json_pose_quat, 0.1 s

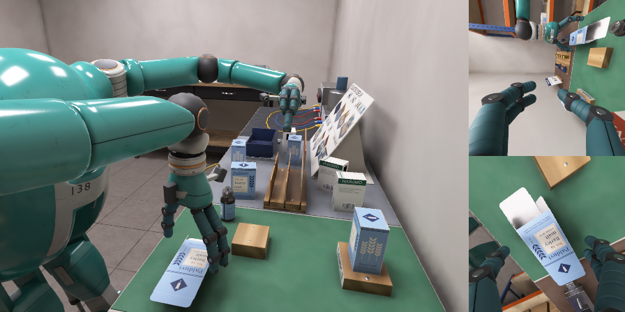R 432 -130 71, 1 0 -100, 87 -49 1, 118, tips 0 -68 146, 12 67 147, -12 67 147. L 575 163 251, 0 -98 -17, 1 17 -98, 33, tips 0 26 146, 12 -25 147, -12 -24 147. Base. Camera 599 -563 411, -19 92 -35, 98 21 1
{"right": {"position": [0.432, -0.130, 0.071], "rotation": [0.004, 0.862, 0.507, 0.003], "gripper": 0.118, "thumb": [0.000, -0.068, 0.146], "index": [0.012, 0.067, 0.147], "middle": [-0.012, 0.067, 0.147]}, "left": {"position": [0.575, 0.163, 0.251], "rotation": [0.004, 0.005, 0.766, -0.643], "gripper": 0.033, "thumb": [0.000, 0.026, 0.146], "index": [0.012, -0.025, 0.147], "middle": [-0.012, -0.024, 0.147]}, "base": [0.000, 0.000, 0.000]}

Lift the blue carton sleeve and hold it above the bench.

{"right": {"position": [0.432, -0.127, 0.072], "rotation": [0.005, 0.954, 0.300, 0.006], "gripper": 0.119}, "left": {"position": [0.575, 0.163, 0.249], "rotation": [0.003, 0.004, 0.766, -0.643], "thumb": [0.000, 0.025, 0.146], "index": [0.012, -0.024, 0.147]}}
